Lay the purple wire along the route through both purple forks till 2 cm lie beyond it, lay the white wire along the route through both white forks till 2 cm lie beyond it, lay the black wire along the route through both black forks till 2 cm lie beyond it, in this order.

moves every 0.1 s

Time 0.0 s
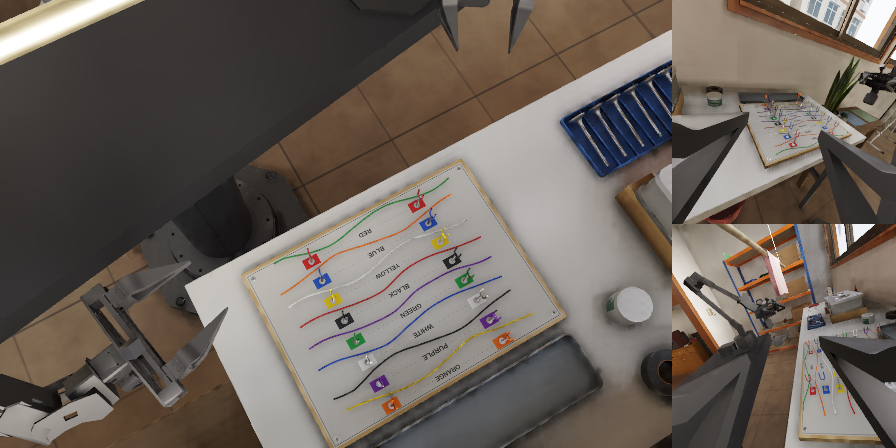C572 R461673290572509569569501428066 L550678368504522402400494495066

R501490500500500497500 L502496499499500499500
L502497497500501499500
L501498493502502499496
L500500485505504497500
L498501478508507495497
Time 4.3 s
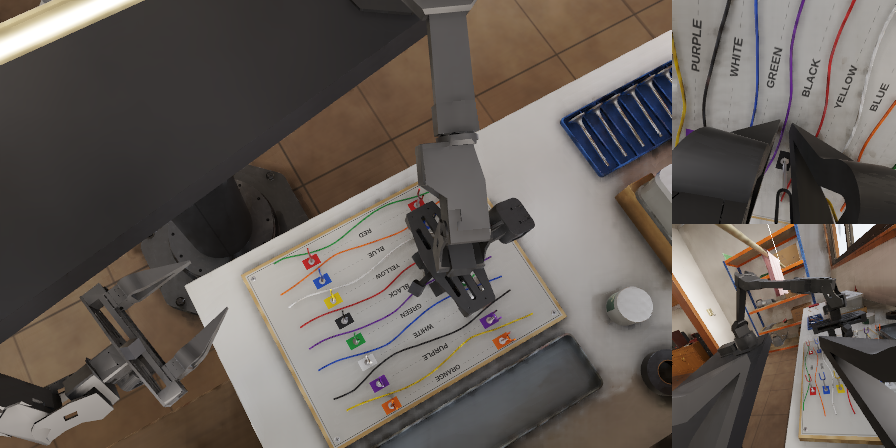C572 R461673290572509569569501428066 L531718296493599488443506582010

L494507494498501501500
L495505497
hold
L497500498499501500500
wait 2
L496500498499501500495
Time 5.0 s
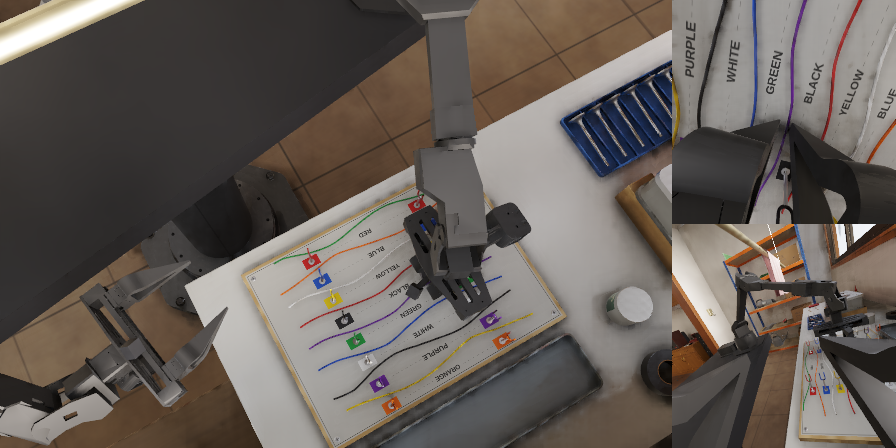C572 R461673290572509569569501428066 L530720296492599487443506582011

hold
hold
L497500497499501500497
hold
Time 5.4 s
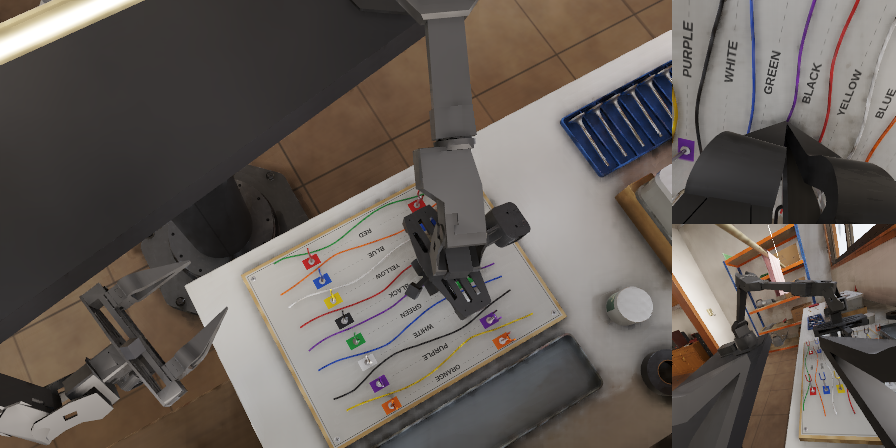C572 R461673290572509569569501428066 L530720296492599488443506582000

L497500497499501500506
hold
L497500497499501500497
L501487495497500500500
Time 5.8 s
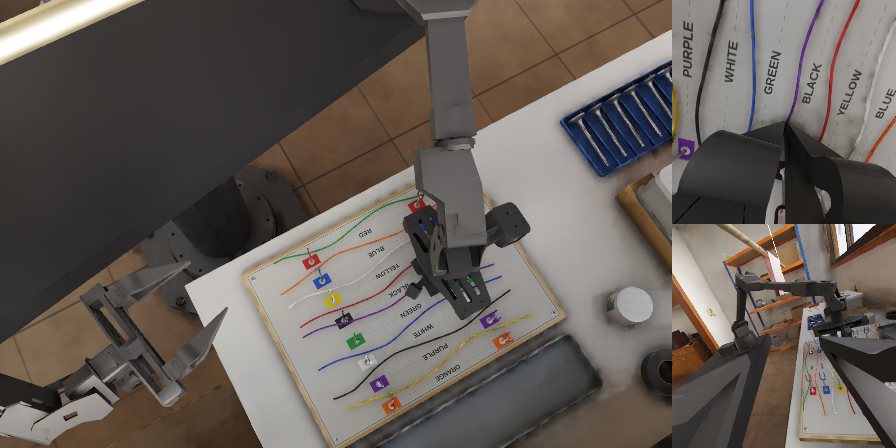C572 R461673290572509569569501428066 L530720296492599488443505582000

L501487494496500500506
hold
hold
L501487496497500499497
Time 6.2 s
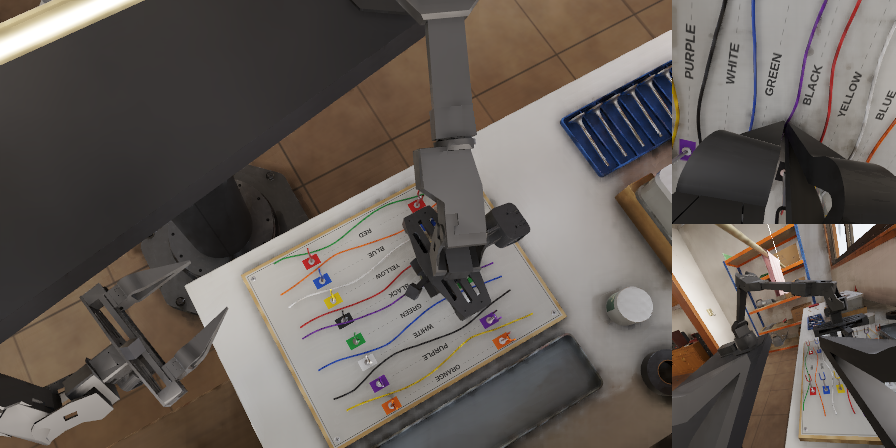C572 R461673290572509569569501428066 L530720295492599487443506582002

L501487496
L501478493496501500506
L500466490493501500500
L501459488492501501500
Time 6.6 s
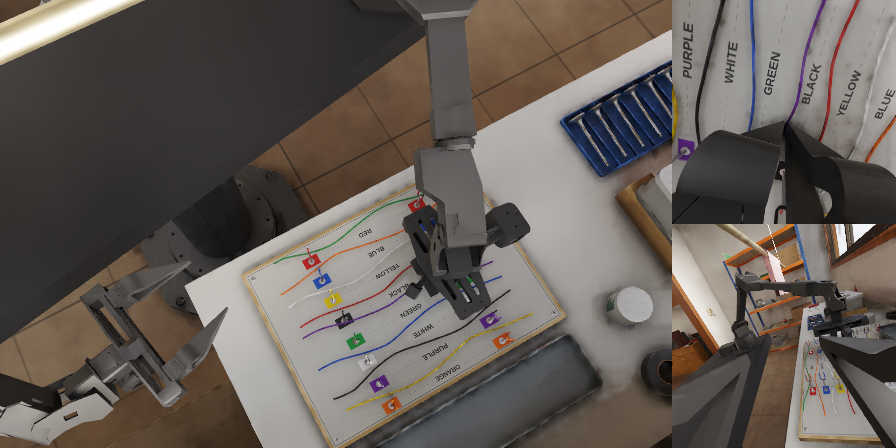C572 R461673290572509569569501428066 L530720296492599488443505582002

L504453488491501500497
L505451491492500501500
L506452496493500502506
L505446497491500504500
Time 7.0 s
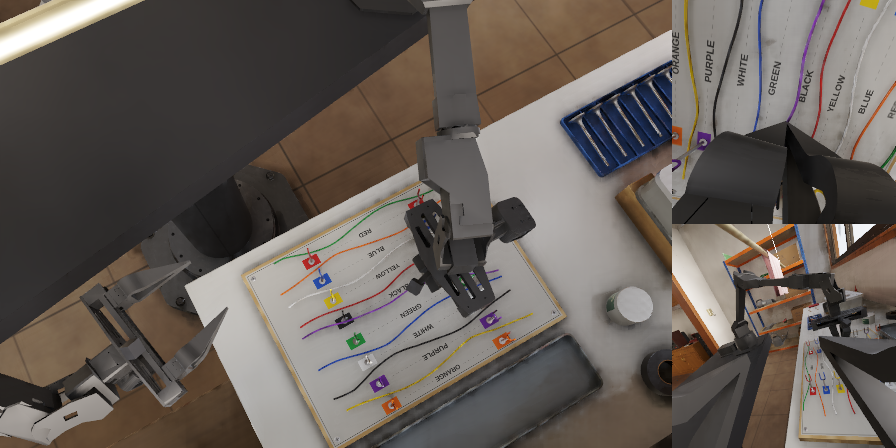C572 R461673290572509569569501428066 L530713295490598485444506583002

L504439497489500506497
L504434497488499507500
L504432497488499507506
L504437496488499506500
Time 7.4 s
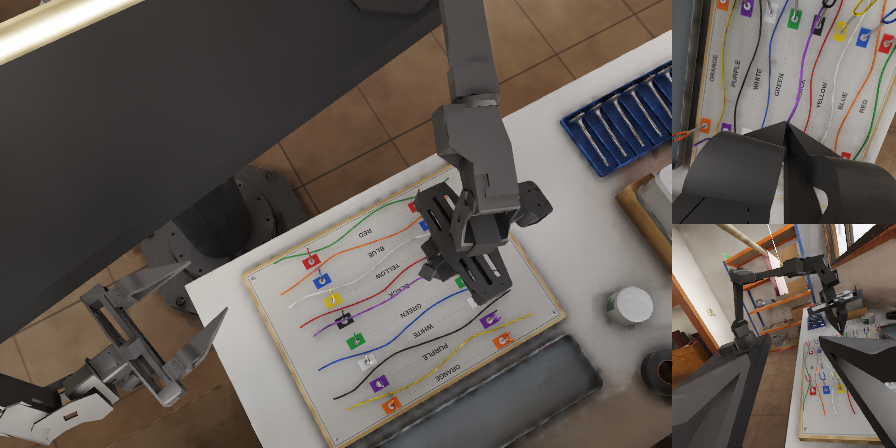C572 R461673290572509569569501428066 L530699295483596478443509582003

L504444495489500504497
L503454495490500502500
L503463495492500501506
hold
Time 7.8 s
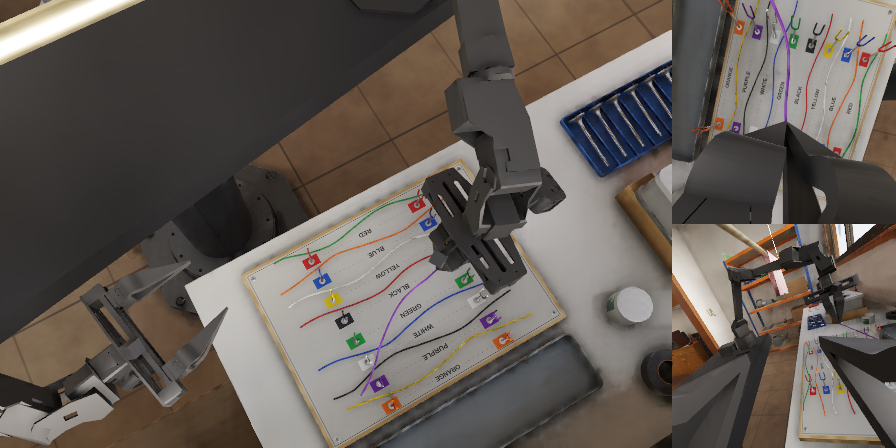C572 R461673290572509569569501428066 L531691295479594473443510581001

hold
L503474495494500499497
hold
L503475495494500499506
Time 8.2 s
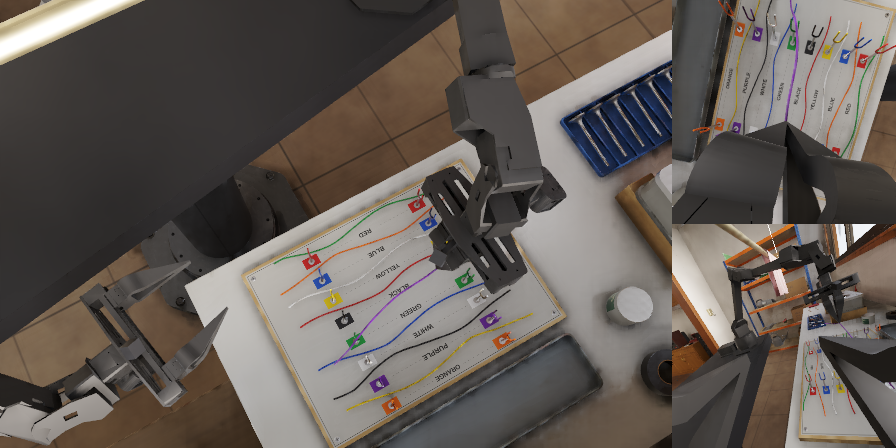C572 R461673290572509569569501428066 L530691295479594473443510581000

hold
L503475495494500499497
hold
L503475495494500499506
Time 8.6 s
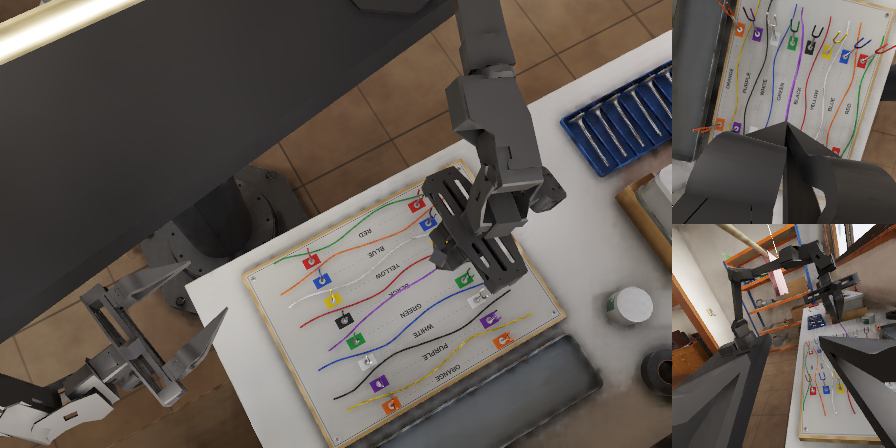C572 R461673290572509569569501428066 L530691295479594473443510581000

hold
L503475495494500499497
hold
L503476495494500499506
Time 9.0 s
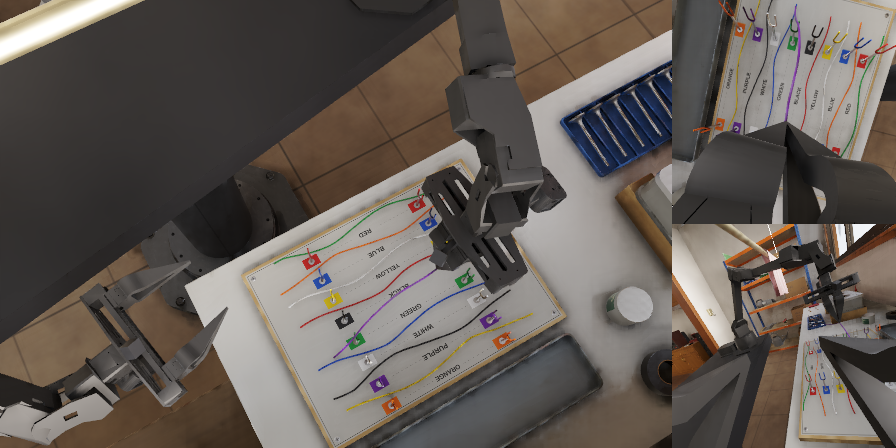C572 R461673290572509569569501428066 L530691295479594473443510581000

hold
hold
L503476495494500499497
hold
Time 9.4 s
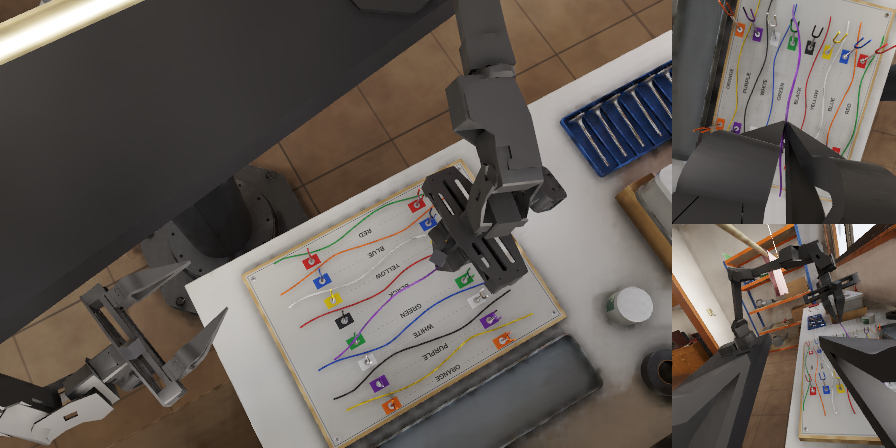C572 R461673290572509569569501428066 L530691295479594473443510581000

L503476495494500499506
hold
L503476495494500499497
hold
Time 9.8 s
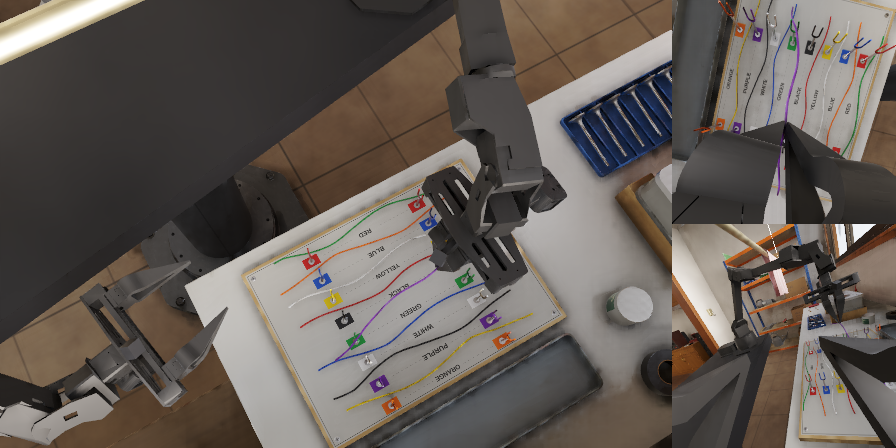C572 R461673290572509569569501428066 L530691295479594473443510582001

L503476495494500499505
hold
L503476495494500499497
hold
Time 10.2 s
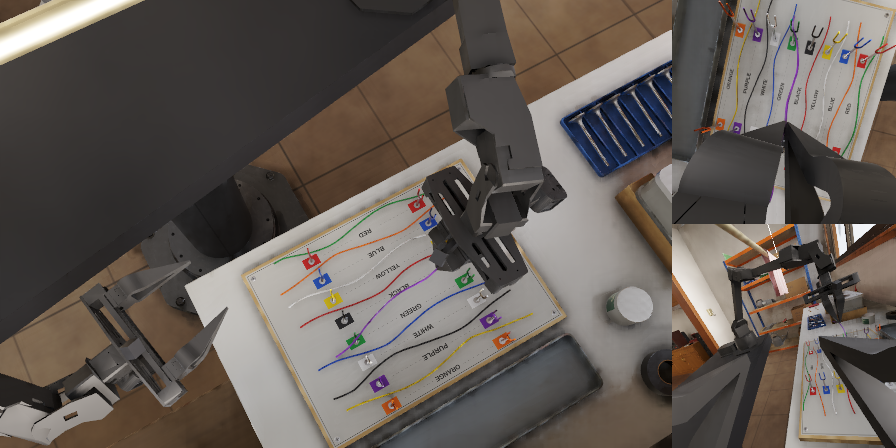C572 R461673290572509569569501428066 L530691295479594473443510582000

L503476495494500499506
hold
L503476495494499499497
hold
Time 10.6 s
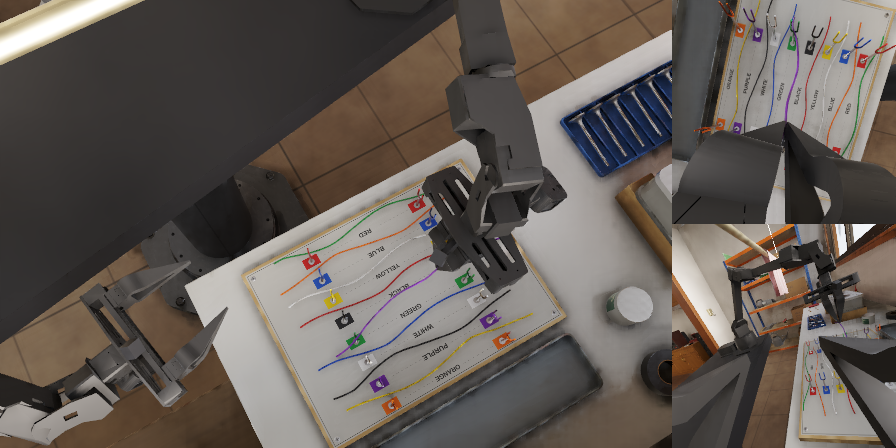C572 R461673290572509569569501428066 L530691295479594473443511582000

L503476495494499500506
hold
hold
L503477496494500499497
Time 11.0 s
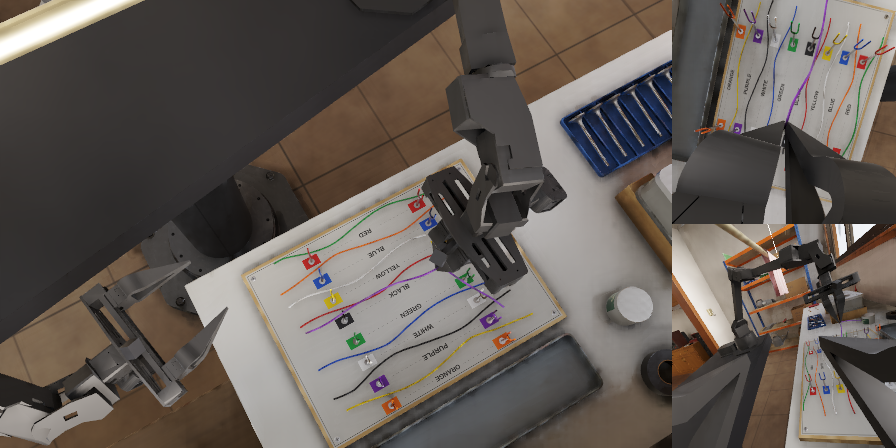C572 R461673290572509569569501428066 L530690295478594473443511581002

hold
L503477496494500499505
hold
L503477497
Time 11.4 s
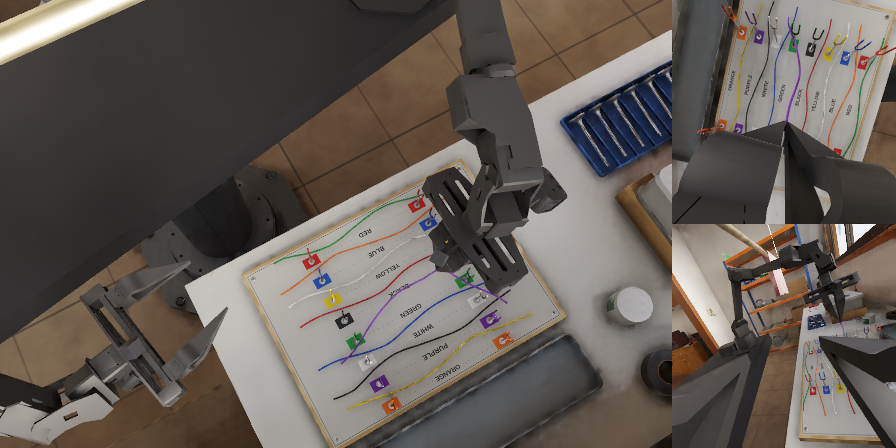C572 R461673290572509569569501428066 L530690295479594472443511581002

hold
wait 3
L498473496495498499500
L494468494495496499500
L488462492494493500500
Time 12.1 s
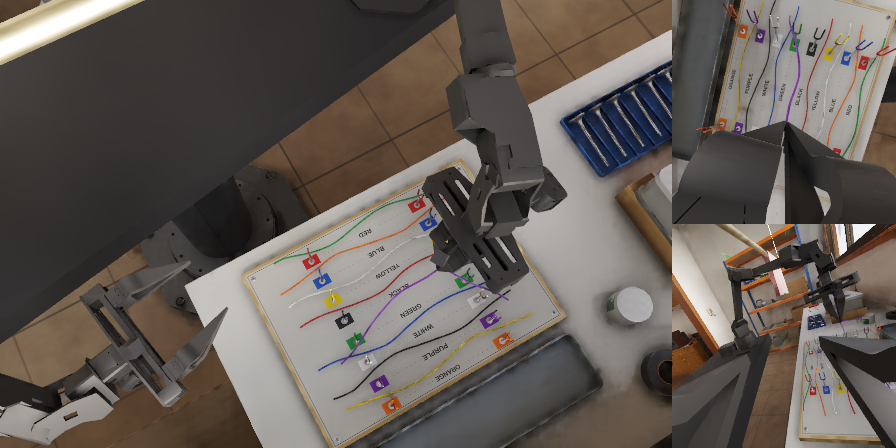C572 R461673290572509569569501428066 L531690295479594472441511580002

L480458489493492500500
L473464491493490501500
L468473494494488501500
L467482496495488501500
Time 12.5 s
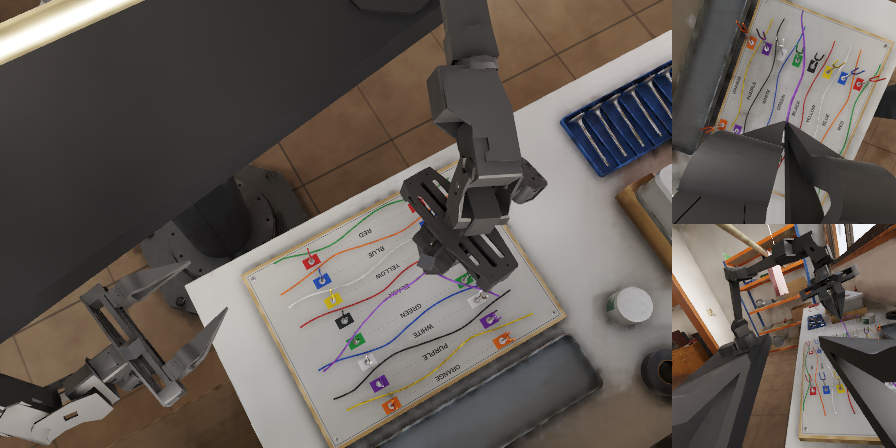C572 R461673290572509569569501428066 L524686293482593469432511572002

L469494499497489501500
L477511499498492500500
L486525499500495499500
L494533499500498498500
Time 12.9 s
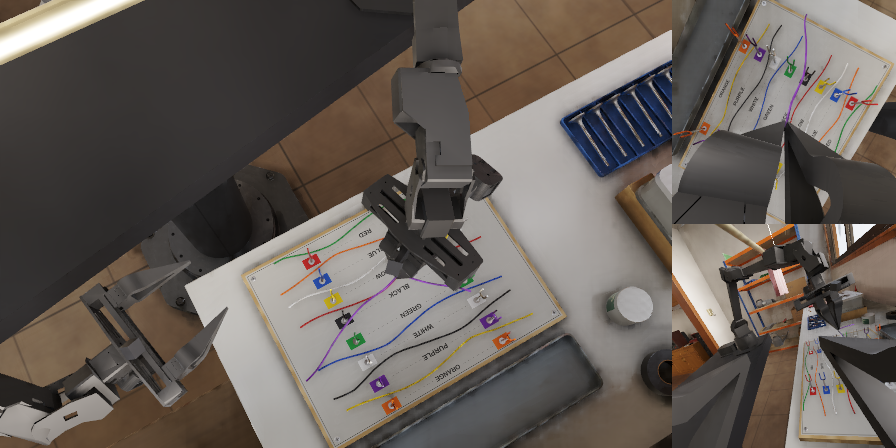C572 R461673290572509569569501428066 L516691292484593467425510565002

L497538499500500498500
L498539499500501498500
L497535498500501498500
L497532497500500498500
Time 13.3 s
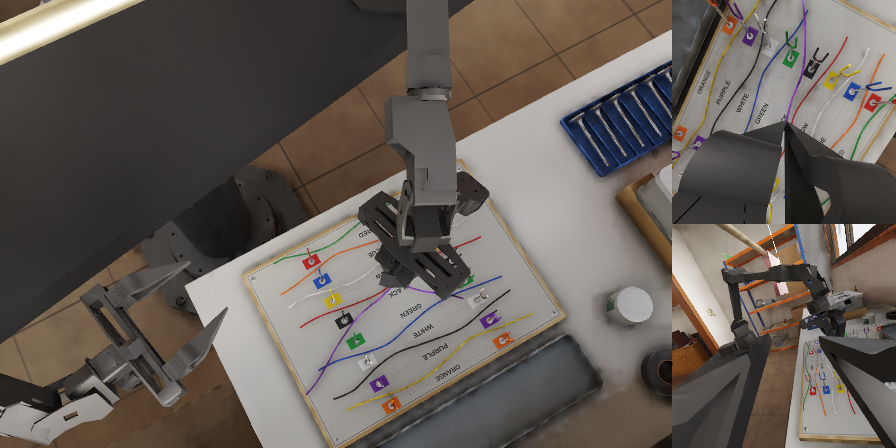C572 R461673290572509569569501428066 L517705293487594469424510565002

L497527497500499499500
L497522497
L497517497499499499500
L497511498
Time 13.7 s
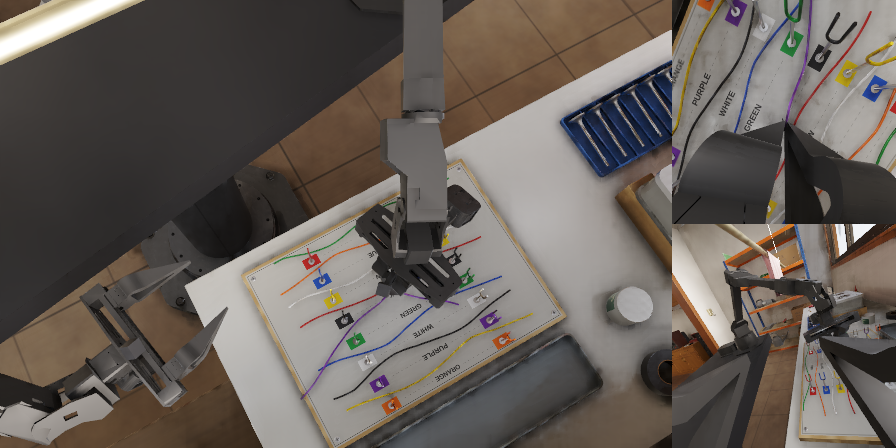C572 R461673290572509569569501428066 L517714292488595470424510564002

L497506498499500499500
hold
hold
hold
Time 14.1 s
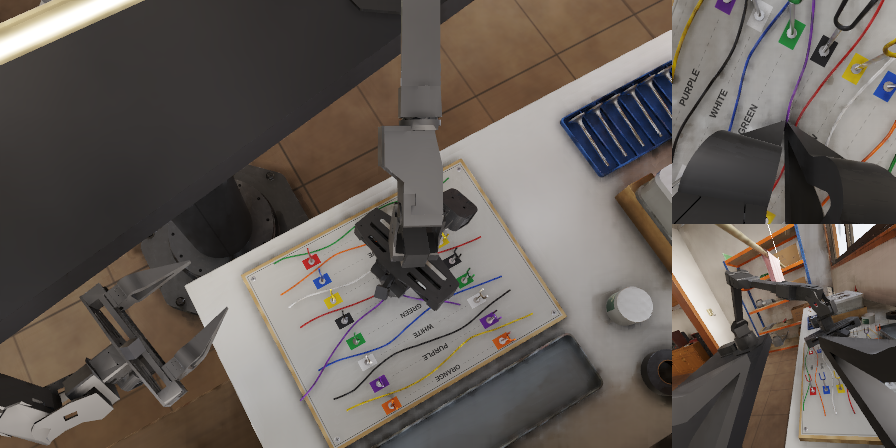C572 R461673290572509569569501428066 L516717292489595471424511564002

hold
L497494497499500500509
hold
L497493497
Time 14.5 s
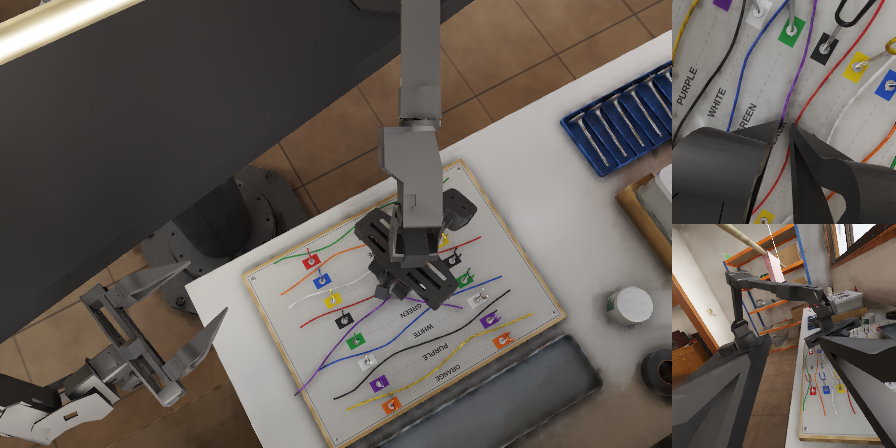C572 R461673290572509569569501428066 L517718293489595472424510564011

L497485493499504499500
L497479490500507498500
L498475485504512496500
L499475483507514494500
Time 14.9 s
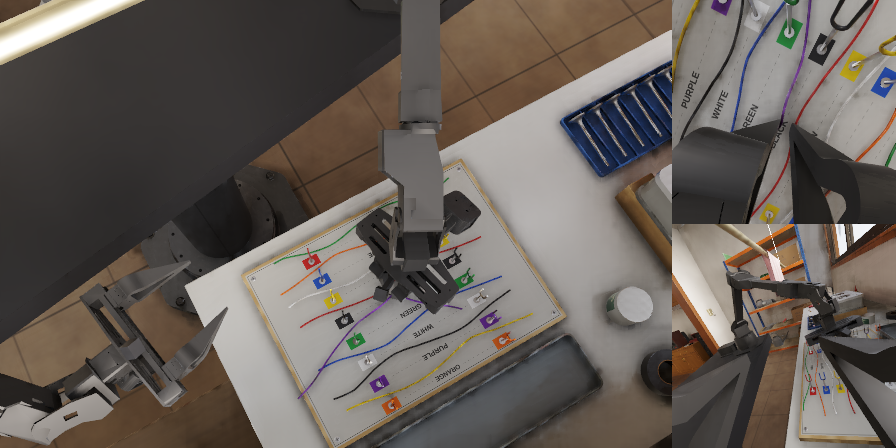C572 R461673290572509569569501428066 L517716292489596475428509568011

L500478484508513494500
L500481486506511495500
L499484488
L498487491500504498500
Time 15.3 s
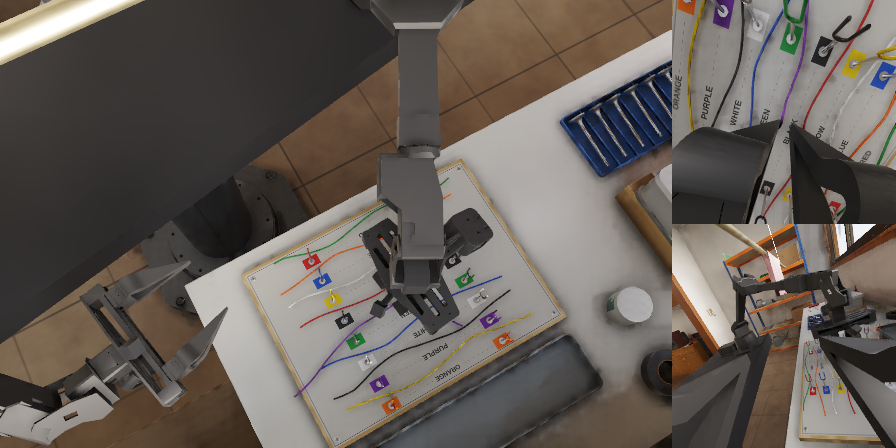C572 R461673290572509569569501428066 L517713289492599487437505577011

hold
hold
R506493500498500499500 L497481494495501500500
R510496499496501501494 L497474494493501501500
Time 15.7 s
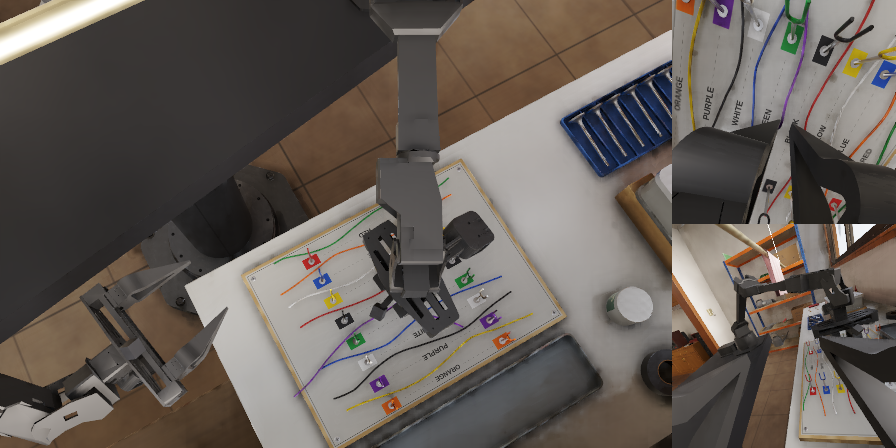C572 R461673290572509569569501428066 L518713289493599488437505578011

R517499499492501503500 L499468496491501502500
R523502498489501504492 L502461499489501502500
R529504498485502505500 L504455499487501504500
R533505496482502506494 L506453500485502505500
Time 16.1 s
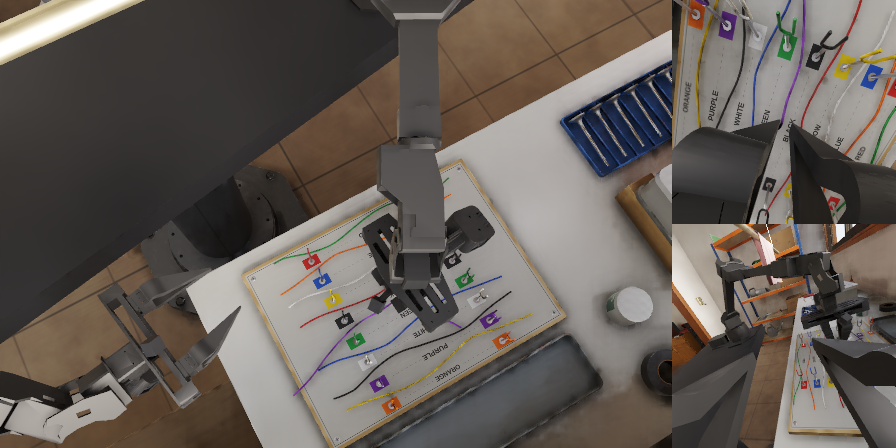C572 R466676289572520566568499427054 L517709289490598482439508579011

R535505496479503507500 L508451499484503508500
R536505495478503507494 L509448498482504510500
R536505495478503506500 L509447498481505512500
R536505495478503506494 L509446497481505513500
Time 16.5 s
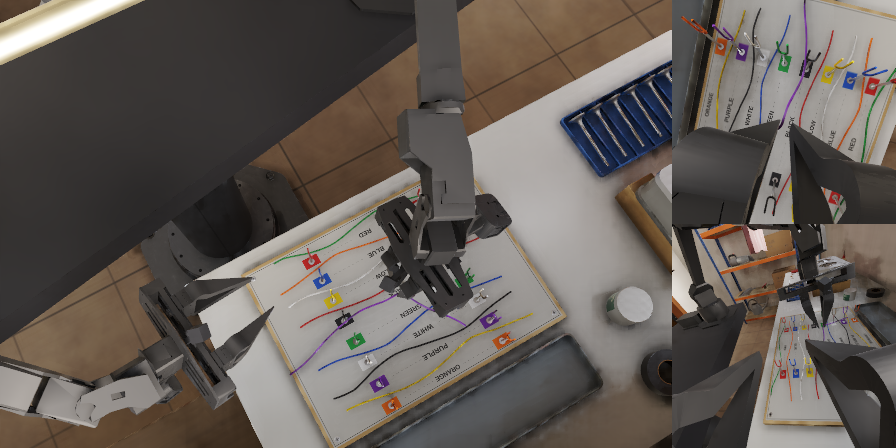C572 R476681288571542557566490426042 L518700290479593470442513581011

R536505495478503506500 L509446498481505513500
R537504495478502506496 L508448498483505512500
R535502496479502505500 L507454499485504510500
R531500496481501504500 L505461500489503508500
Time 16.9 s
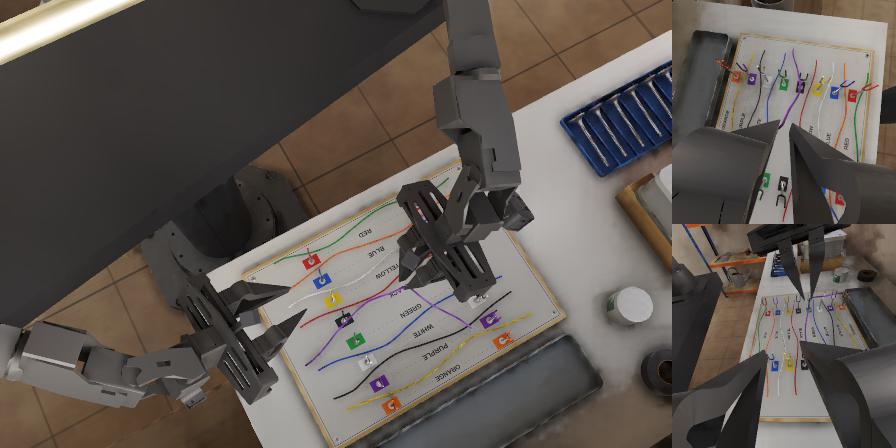C572 R486687286567560543565481427032 L520690290465584459446518582011

R524497498485501502500 L503468500
R517494499489500501500 L501474500
R512491500 L500477500495500501500
R508489500497499499497
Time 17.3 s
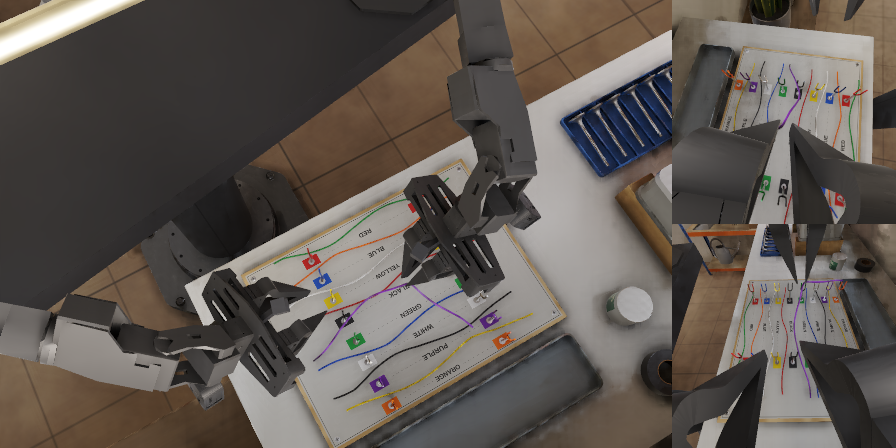C572 R491689285564569534566474429032 L521687290461581457446518582011

R506488501499499498497
hold
R505487501
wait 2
R511490501500502497500
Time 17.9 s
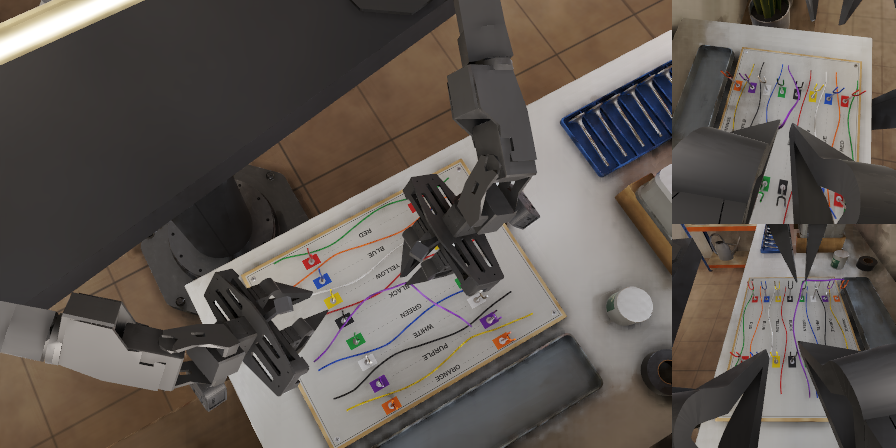C572 R492690285563570534567475430029 L521687290461581457446517582011

R517494501500504496497
R526503504501507496500
R532511508502508497497
R535515511502508497500
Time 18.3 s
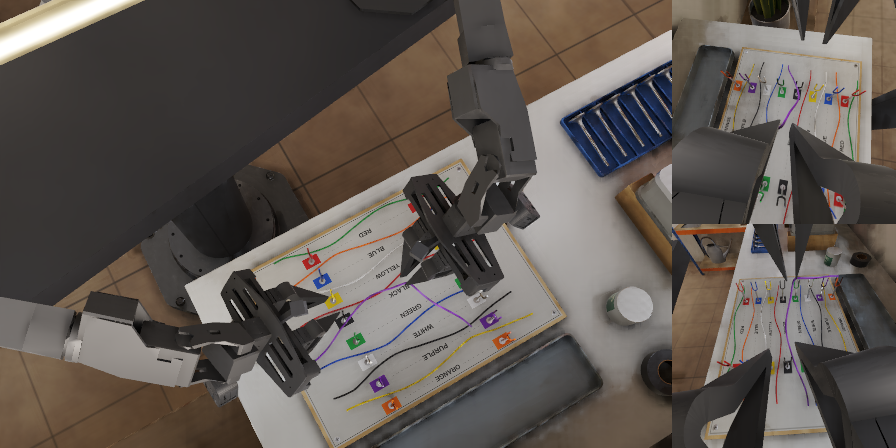C572 R497694285565569531562475425023 L521687290461581457446517582011

R535515512502507497497
R531510511
R526506510500502497497
R520500508500501497500
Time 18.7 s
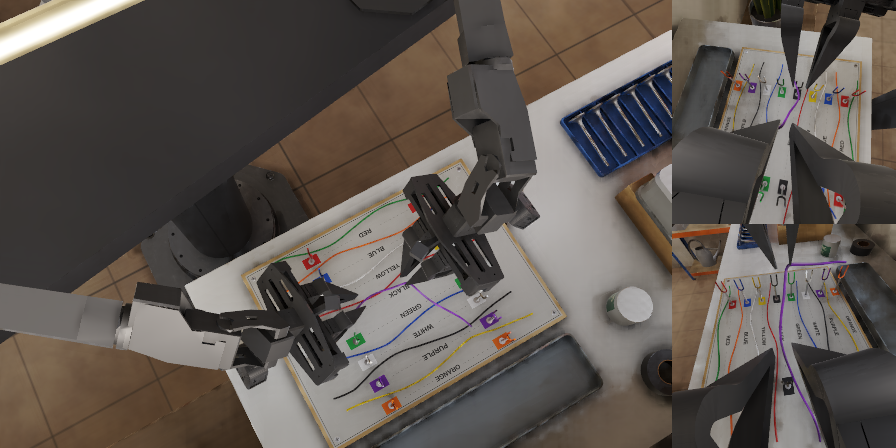C572 R505702288566569528557477421017 L521687290461581457446517582011

R516495506500500497497
R512491505
R509488504500500497497
hold
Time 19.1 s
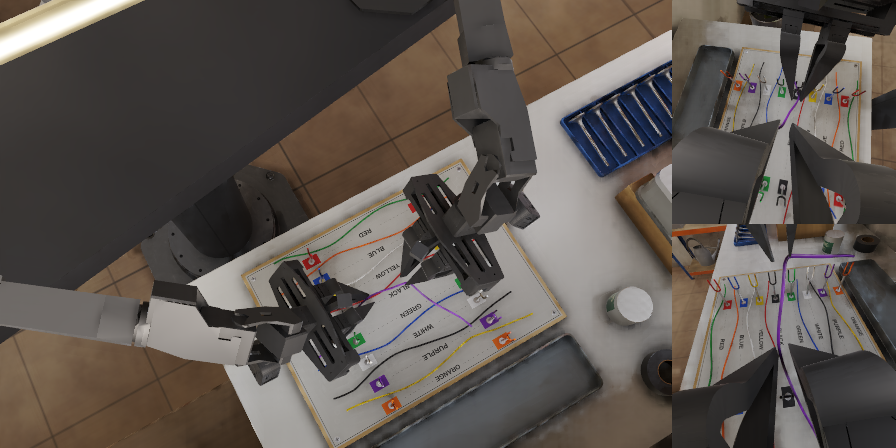C572 R508705289566569528557477421011 L521687290461581457446517582011

R506485503500500497497
hold
R505484502500500496497
R505485502
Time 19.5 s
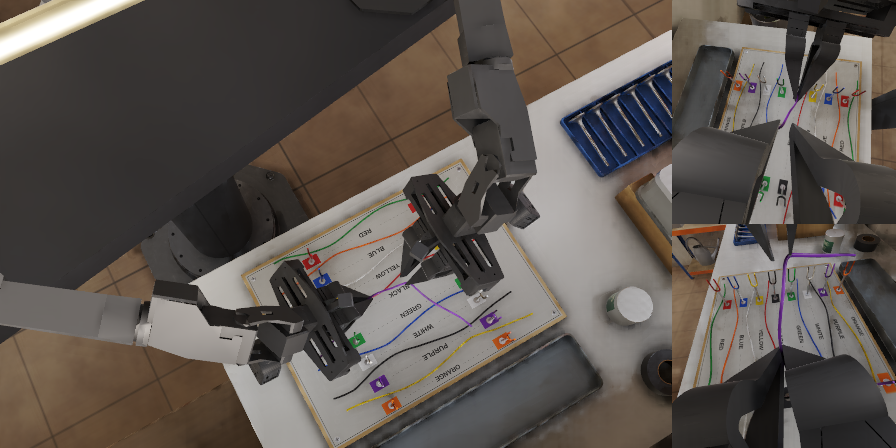C572 R508705290566570528557477421001 L521687290461581457446517582011

hold
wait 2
L503475497494500499500
L505470496
L507467497493501499500
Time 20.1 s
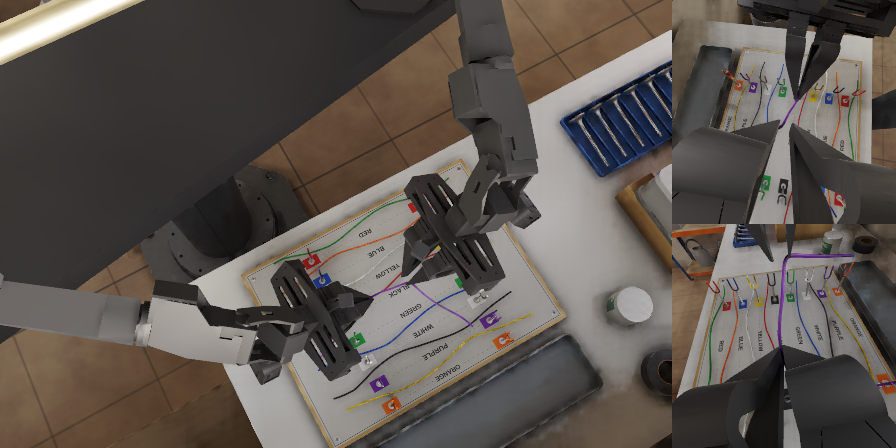C572 R508705289567569528557477421001 L521687290461581457446518582011

L510465498
L513464498493500498500
L515463498
L512465498
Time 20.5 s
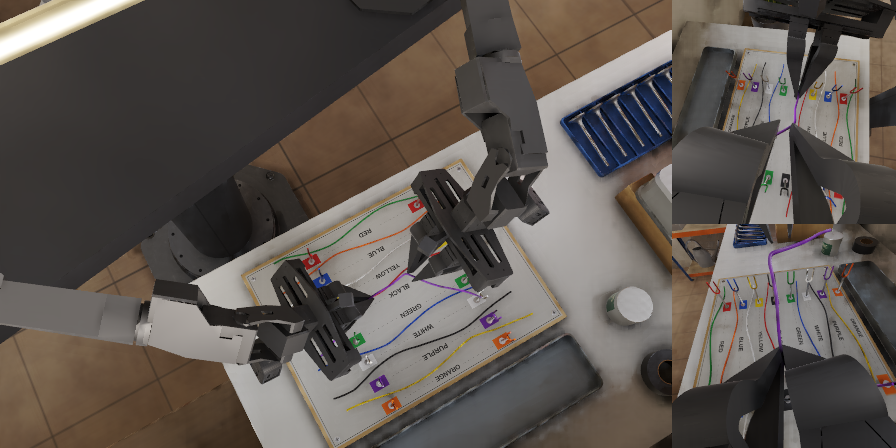C572 R509705290567569528557477421001 L523685291461581457447518583011

L507467498
L505470498
hold
hold
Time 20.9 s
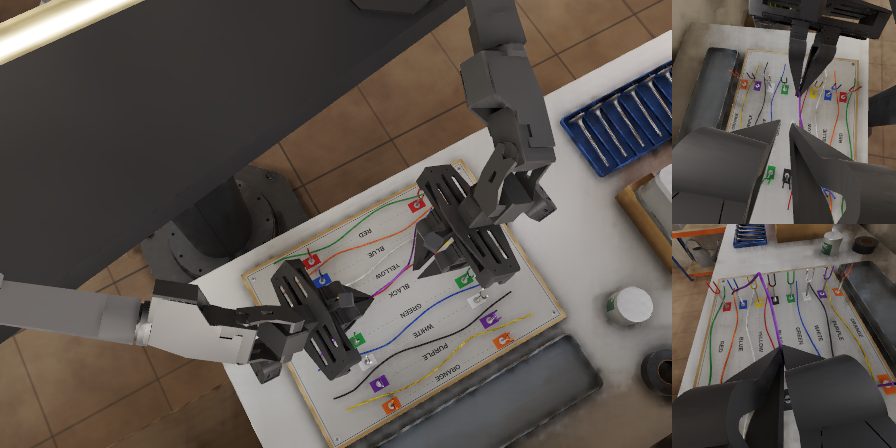C572 R509705290567569528557477421001 L524683291461581456447519583011

hold
hold
hold
hold
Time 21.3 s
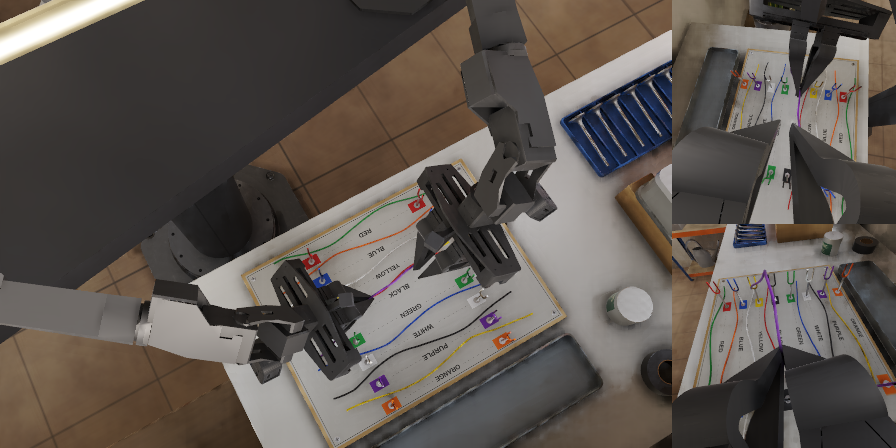C572 R508705290567569528557477421001 L524683291461581456447519583011

hold
hold
hold
hold
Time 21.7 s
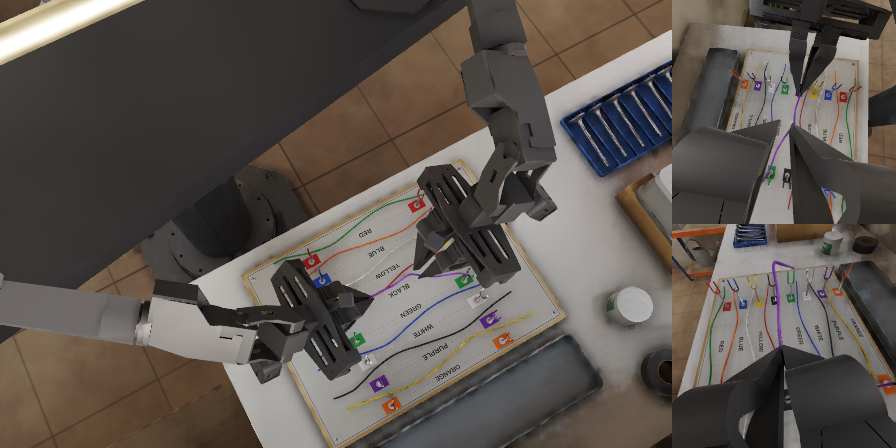C572 R508705290567569528557477421001 L524683291461581456447519583011

hold
hold
hold
hold
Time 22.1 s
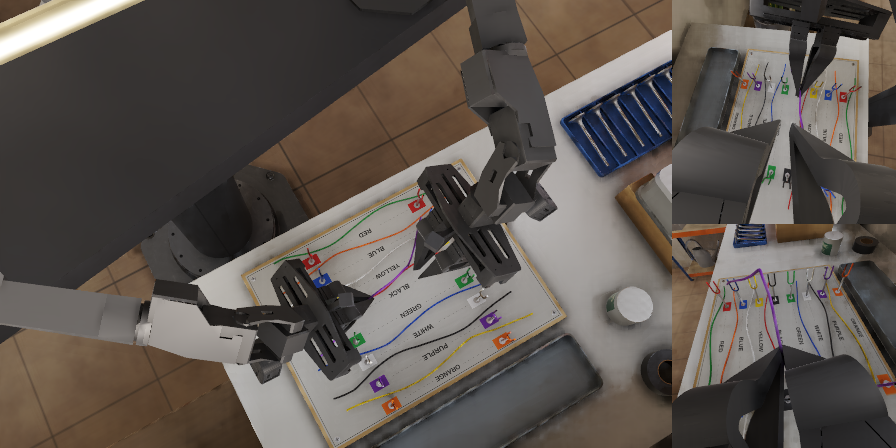C572 R508705290567569528557477421001 L524683291461581456447519583011

hold
hold
hold
hold
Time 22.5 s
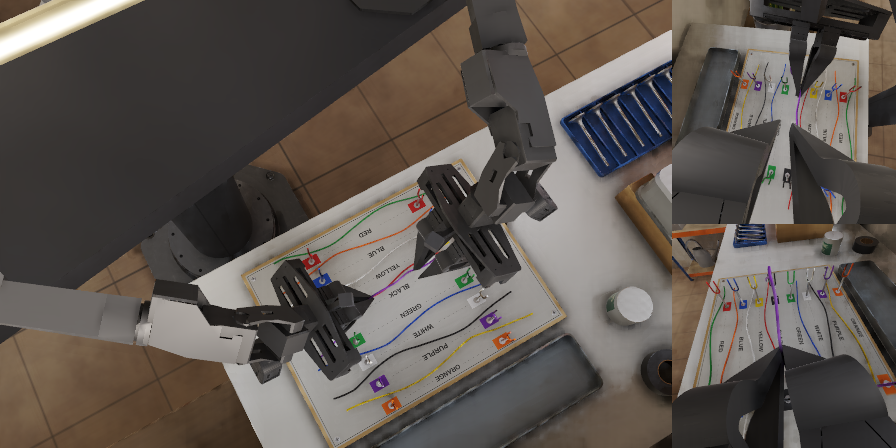C572 R508705290567569528557477421001 L524683291461581456447519583011

hold
hold
hold
hold
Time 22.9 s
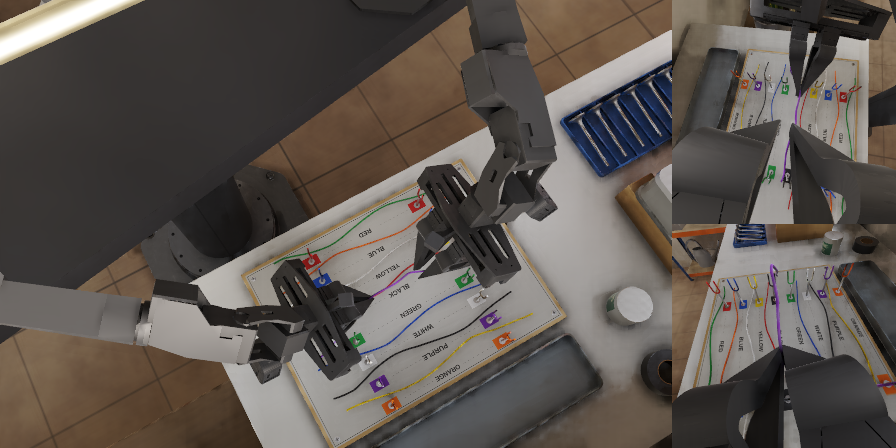C572 R508705290567569528557477421001 L524683291461581456447519583011

hold
hold
hold
hold
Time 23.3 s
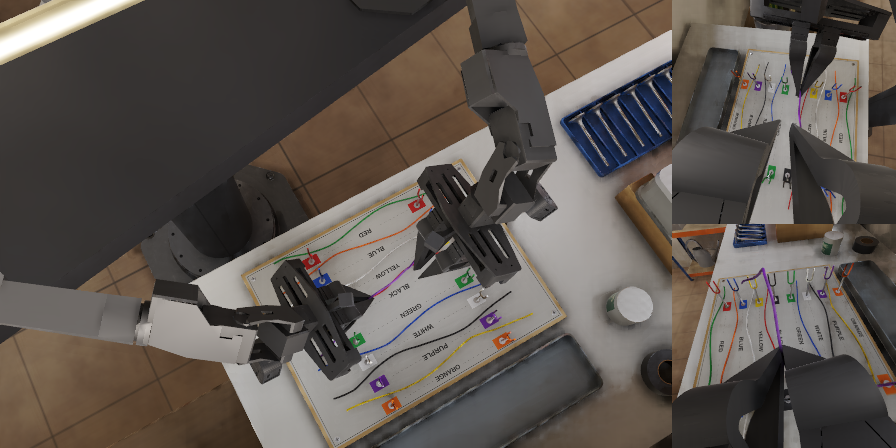C572 R508705290567569528557477421001 L524683291461581456447519583011

hold
hold
hold
hold
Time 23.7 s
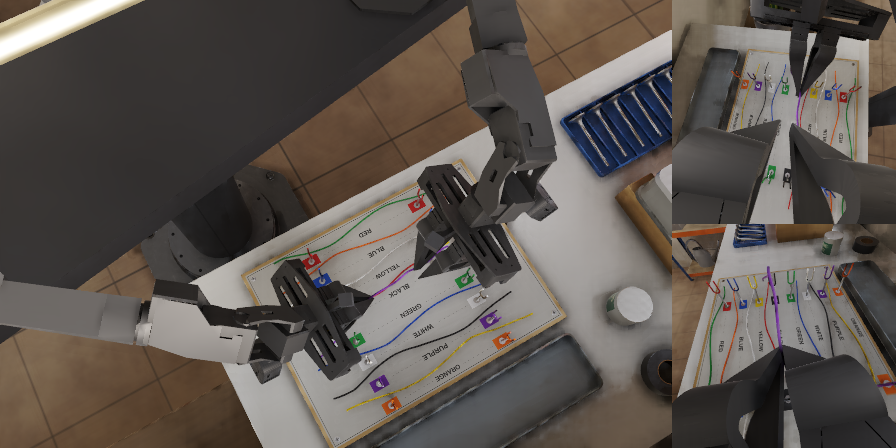C572 R508705290567569528557477421001 L524682291461581456447519583011

hold
hold
hold
hold
